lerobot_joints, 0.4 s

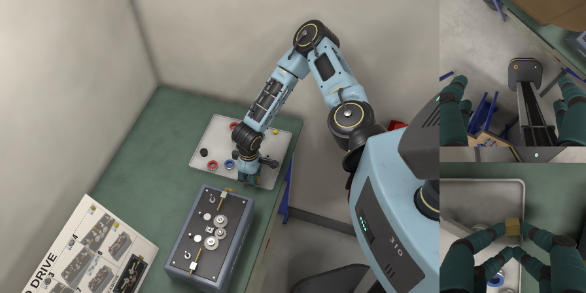R joints 67 101 -108 125 68 -56 -25, 266 -412 881, -1 0 -100, 58 81 0, 13, tips 19 -14 130, 19 14 131, -19 5 130, -19 -6 130. L joints 113 51 -85 117 -66 103 -20, 378 162 1217, 0 0 -100, 0 -100 0, 112, tips 19 66 131, 19 -66 131, -19 -66 131, -19 66 131. Torso joints 793. Base. Camera 419 207 1978, -7 -57 -82, -96 25 -10
{"right_j1.pos": 67.3, "right_j2.pos": 101.3, "right_j3.pos": -107.8, "right_j4.pos": 125.1, "right_j5.pos": 68.3, "right_j6.pos": -55.7, "right_j7.pos": -24.6, "right_grip.pos": 11, "right_thumb_x.pos": 18.5, "right_thumb_y.pos": -14.4, "right_thumb_z.pos": 130.3, "right_index_x.pos": 18.6, "right_index_y.pos": 14.3, "right_index_z.pos": 130.7, "right_middle_x.pos": -18.6, "right_middle_y.pos": 5.3, "right_middle_z.pos": 130.2, "right_ring_x.pos": -18.6, "right_ring_y.pos": -5.5, "right_ring_z.pos": 130.1, "left_j1.pos": 112.9, "left_j2.pos": 50.5, "left_j3.pos": -85.4, "left_j4.pos": 116.9, "left_j5.pos": -66.5, "left_j6.pos": 102.7, "left_j7.pos": -20.3, "left_grip.pos": 100, "left_thumb_x.pos": 18.6, "left_thumb_y.pos": 66.1, "left_thumb_z.pos": 131.0, "left_index_x.pos": 18.6, "left_index_y.pos": -66.1, "left_index_z.pos": 131.0, "left_middle_x.pos": -18.6, "left_middle_y.pos": -66.1, "left_middle_z.pos": 131.0, "left_ring_x.pos": -18.6, "left_ring_y.pos": 66.2, "left_ring_z.pos": 131.0, "t1.pos": 793.5, "forward.pos": 0.0, "left.pos": 0.0, "turn_left.pos": 0.0}

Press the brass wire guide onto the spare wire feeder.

{"right_j1.pos": 69.9, "right_j2.pos": 106.1, "right_j3.pos": -101.6, "right_j4.pos": 130.6, "right_j5.pos": 73.2, "right_j6.pos": -63.6, "right_j7.pos": -26.5, "right_grip.pos": 0, "right_thumb_x.pos": 18.5, "right_thumb_y.pos": -3.7, "right_thumb_z.pos": 125.9, "right_index_x.pos": 18.6, "right_index_y.pos": -3.3, "right_index_z.pos": 122.9, "right_middle_x.pos": -18.6, "right_middle_y.pos": -9.6, "right_middle_z.pos": 122.1, "right_ring_x.pos": -18.6, "right_ring_y.pos": 9.3, "right_ring_z.pos": 122.1, "left_j1.pos": 112.9, "left_j2.pos": 50.6, "left_j3.pos": -85.4, "left_j4.pos": 117.0, "left_j5.pos": -66.5, "left_j6.pos": 102.7, "left_j7.pos": -20.2, "left_grip.pos": 100, "left_thumb_x.pos": 18.6, "left_thumb_y.pos": 66.1, "left_thumb_z.pos": 131.0, "left_index_x.pos": 18.6, "left_index_y.pos": -66.1, "left_index_z.pos": 131.0, "left_middle_x.pos": -18.6, "left_middle_y.pos": -66.1, "left_middle_z.pos": 131.0, "left_ring_x.pos": -18.6, "left_ring_y.pos": 66.2, "left_ring_z.pos": 131.0, "t1.pos": 793.5, "forward.pos": 0.1, "left.pos": 0.0, "turn_left.pos": 0.0}
